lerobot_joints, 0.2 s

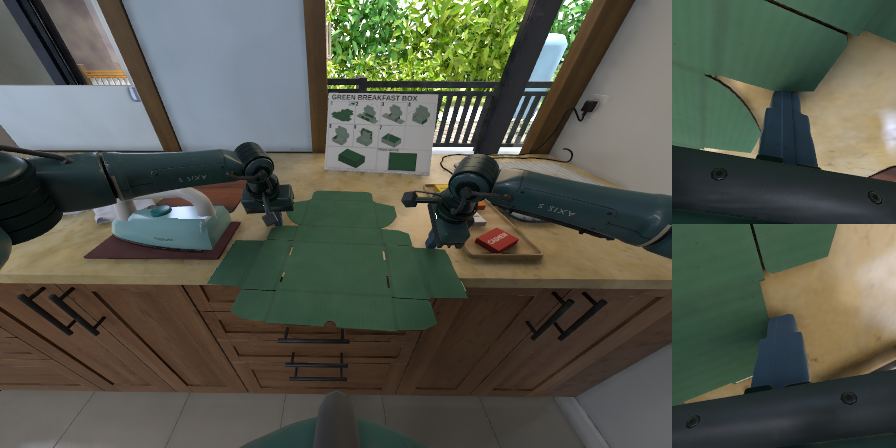R joints 92 50 -91 104 -104 81 -32, 524 -227 914, 32 -2 -95, 95 -6 32, 0. L joints 102 30 -106 81 -96 67 -123, 614 159 915, 38 -1 -93, -6 100 -4, 0. Torso joints 323. Base. Head 0 36. Camera 117 1 1267, 81 0 -59, 0 -100 0
{"right_j1.pos": 92.3, "right_j2.pos": 50.0, "right_j3.pos": -90.6, "right_j4.pos": 103.8, "right_j5.pos": -104.0, "right_j6.pos": 80.6, "right_j7.pos": -31.6, "right_grip.pos": 0, "left_j1.pos": 101.7, "left_j2.pos": 30.3, "left_j3.pos": -106.5, "left_j4.pos": 80.9, "left_j5.pos": -95.9, "left_j6.pos": 66.8, "left_j7.pos": -122.8, "left_grip.pos": 0, "t1.pos": 322.9, "forward.pos": 0.0, "left.pos": 0.0, "turn_left.pos": 0.0, "pan.pos": 0.1, "tilt.pos": 36.0}

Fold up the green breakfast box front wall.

{"right_j1.pos": 96.2, "right_j2.pos": 49.3, "right_j3.pos": -90.7, "right_j4.pos": 100.3, "right_j5.pos": -98.2, "right_j6.pos": 81.8, "right_j7.pos": -34.1, "right_grip.pos": 0, "left_j1.pos": 105.5, "left_j2.pos": 31.1, "left_j3.pos": -105.2, "left_j4.pos": 86.2, "left_j5.pos": -94.5, "left_j6.pos": 70.4, "left_j7.pos": -119.7, "left_grip.pos": 36, "t1.pos": 318.7, "forward.pos": -0.1, "left.pos": 0.0, "turn_left.pos": 0.0, "pan.pos": 0.1, "tilt.pos": 36.0}
